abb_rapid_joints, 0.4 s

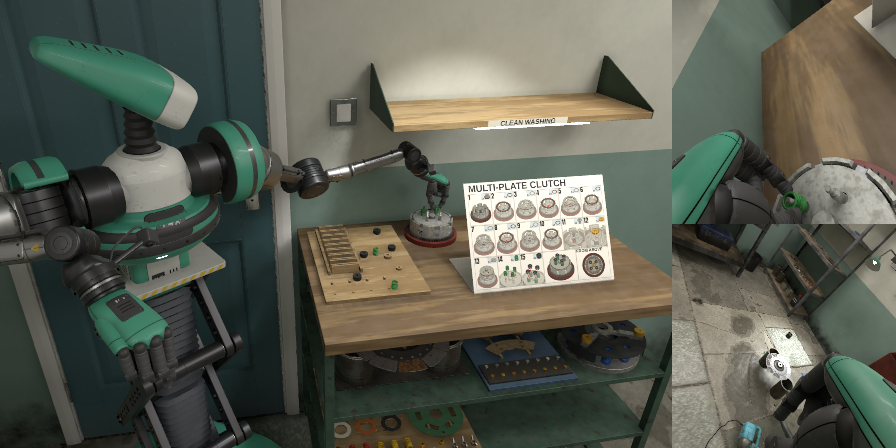R joints 112 71 -97 124 69 -63 48, 485 -202 278, 13 2 -99, 97 21 13, 5, tips 15 32 125, 16 61 126, 7 43 74, -10 40 66, -21 39 59. L joints -21 56 71 54 37 -63 5, 128 888 99, 0 2 -100, -30 -95 -2, 4, tips 15 -35 124, 16 -61 125, 6 -45 63, -10 -42 56, -22 -42 51. Torso joints 314. Base. Camera 1076 -389 801, -67 59 -44, 66 75 0
T_ROB_R: MoveAbsJ [112.4,71.1,-97.4,124.5,69.2,-62.8,47.6], vmax, fine, tool0;
T_ROB_R: g_MoveTo 4.7;
T_ROB_R: Set_thumb [14.9,32.4,124.6];
T_ROB_R: Set_index [15.7,61.2,125.7];
T_ROB_R: Set_middle [6.5,43.1,73.6];
T_ROB_R: Set_ring [-10.1,40.1,66.1];
T_ROB_R: Set_little [-21.3,39.1,59.3];
T_ROB_L: MoveAbsJ [-21.2,56.4,71.3,54.2,37.0,-62.6,4.6], vmax, fine, tool0;
T_ROB_L: g_MoveTo 3.6;
T_ROB_L: Set_thumb [14.9,-34.6,124.3];
T_ROB_L: Set_index [15.8,-61.2,125.1];
T_ROB_L: Set_middle [6.2,-45.4,62.8];
T_ROB_L: Set_ring [-10.1,-42.3,55.9];
T_ROB_L: Set_little [-22.0,-42.0,50.6];
Set_torso [313.6];
Set_base [0.0,0.0,0.0];

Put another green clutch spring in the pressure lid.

T_ROB_R: MoveAbsJ [112.2,71.0,-97.6,124.4,69.0,-62.6,47.7], vmax, fine, tool0;
T_ROB_R: g_MoveTo 5.1;
T_ROB_R: Set_thumb [14.8,32.5,124.6];
T_ROB_R: Set_index [16.3,61.3,125.8];
T_ROB_R: Set_middle [6.5,43.1,73.7];
T_ROB_R: Set_ring [-10.1,40.1,65.9];
T_ROB_R: Set_little [-21.0,39.1,59.4];
T_ROB_L: MoveAbsJ [-21.7,56.2,69.8,53.2,38.1,-60.7,5.0], vmax, fine, tool0;
T_ROB_L: g_MoveTo 0.0;
T_ROB_L: Set_thumb [16.7,-47.2,120.4];
T_ROB_L: Set_index [17.5,-49.4,121.2];
T_ROB_L: Set_middle [6.1,-45.4,62.7];
T_ROB_L: Set_ring [-10.6,-41.8,56.6];
T_ROB_L: Set_little [-21.6,-42.0,50.5];
Set_torso [315.1];
